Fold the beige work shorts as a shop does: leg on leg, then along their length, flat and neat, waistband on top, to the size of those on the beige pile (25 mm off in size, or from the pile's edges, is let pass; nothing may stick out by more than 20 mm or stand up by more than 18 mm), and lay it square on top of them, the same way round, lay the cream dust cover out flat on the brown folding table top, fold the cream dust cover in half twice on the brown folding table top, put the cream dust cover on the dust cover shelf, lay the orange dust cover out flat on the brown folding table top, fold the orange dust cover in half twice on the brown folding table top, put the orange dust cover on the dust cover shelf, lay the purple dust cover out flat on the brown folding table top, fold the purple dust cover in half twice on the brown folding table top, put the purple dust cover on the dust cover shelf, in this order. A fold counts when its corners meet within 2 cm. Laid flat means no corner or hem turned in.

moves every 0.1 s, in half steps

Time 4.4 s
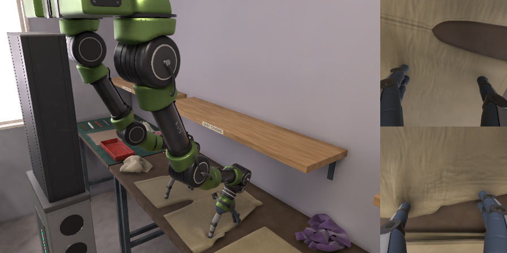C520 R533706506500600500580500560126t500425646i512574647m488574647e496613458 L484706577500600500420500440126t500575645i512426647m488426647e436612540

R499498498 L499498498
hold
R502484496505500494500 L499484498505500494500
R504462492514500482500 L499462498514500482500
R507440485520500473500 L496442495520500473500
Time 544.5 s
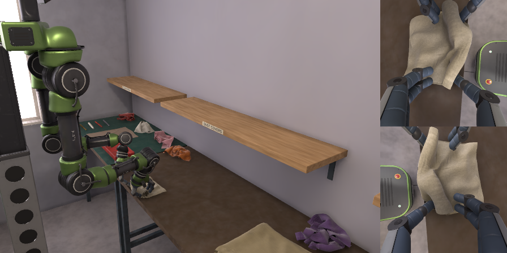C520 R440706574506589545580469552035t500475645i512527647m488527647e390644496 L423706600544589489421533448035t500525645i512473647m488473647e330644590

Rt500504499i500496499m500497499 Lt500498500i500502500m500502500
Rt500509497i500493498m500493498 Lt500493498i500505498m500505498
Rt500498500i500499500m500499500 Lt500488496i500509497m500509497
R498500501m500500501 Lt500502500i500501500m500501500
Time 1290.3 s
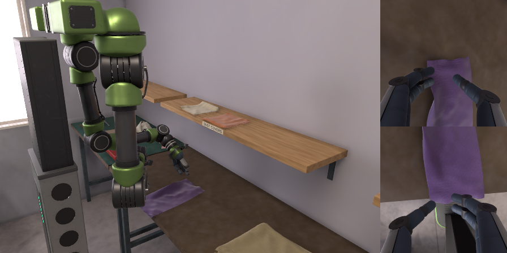C520 R442691557518598513555501417030t500476645i512523647m488522646e449630450 L491691600537593500554478418035t500526645i512474647m488475647e391631563

R575468409508500501500 L514468438518498497500
R569470415507500500500 L515468442516498498500
R550478436 L509476459512498499500
R527486463504502499500
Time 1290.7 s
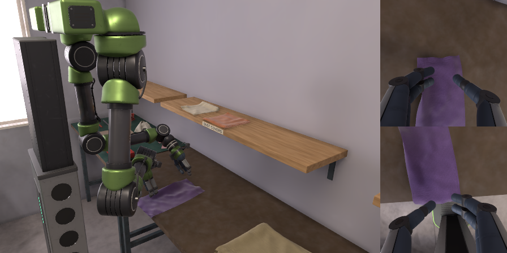C520 R453686544517597517555505417030t500476645i512523647m488522646e444625435 L493686591538592509554485417035t500526645i512474647m488475647e387631560

hold
hold
hold
hold
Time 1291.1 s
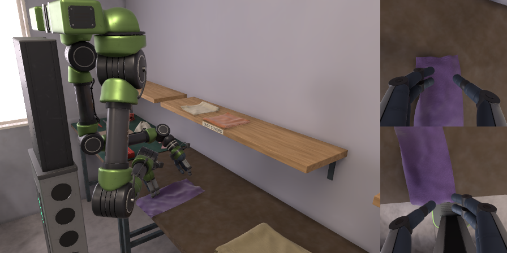C520 R454685542517597518554506416030t500476645i512523647m488522646e443624433 L493685590538592510555486417035t500526645i512474647m488475647e386631560

R536502501503498500500t500504500i500496500m500496500 L510512500498500497500t500496500i500504500m500504500
R570504501507496500500t500502500i500498500m500498500 L520524500493500493500t500495500i500505500m500505500
R598506503510496500500t500507498i500495499m500495499 L531532502489498491500i500505500m500505500
R608506503513496501500t500501500i500499500m500499500 L535536504487498492500t500496500i500505500m500505500
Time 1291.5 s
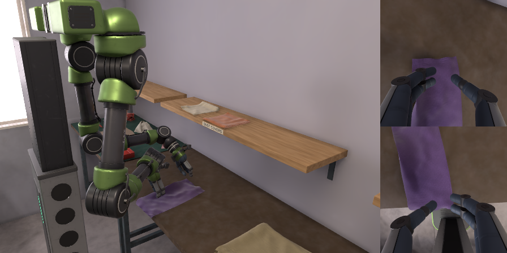C520 R462686543517596521556508417024t500479645i512520646m488520646e437625435 L496688590540591507554482418026t500522645i512478647m488479647e388631561

R613508502513496501500t500506499i500495499m500496499 L535538504487498492500t500497499i500503499m500503499
R614508501513496501500t500500501i500499500m500499500 L535538504487498489500t500498500i500502500m500502500
R614508501513496501500t500503499i500497499m500497499 L534540503487498489500t500496499i500503499m500503499
R612508501513496501500t500498501i500501501m500501501 L534538503487498489500t500500501i500501501m500500501
